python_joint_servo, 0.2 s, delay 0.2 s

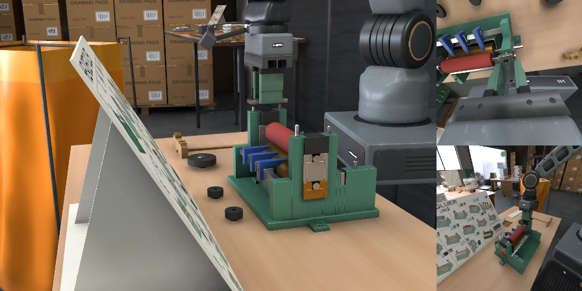R joints -33 7 124 0 49 23, 356 191 154, 0 0 -100, 18 -98 0, 21. Torso joints 462. Base. Camera 490 1069 297, -5 -97 -25, -100 6 -3
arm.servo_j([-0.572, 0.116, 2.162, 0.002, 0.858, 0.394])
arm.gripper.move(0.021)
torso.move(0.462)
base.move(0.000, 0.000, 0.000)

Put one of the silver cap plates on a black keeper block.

arm.servo_j([-0.572, 0.138, 2.172, 0.002, 0.827, 0.394])
arm.gripper.move(0.010)
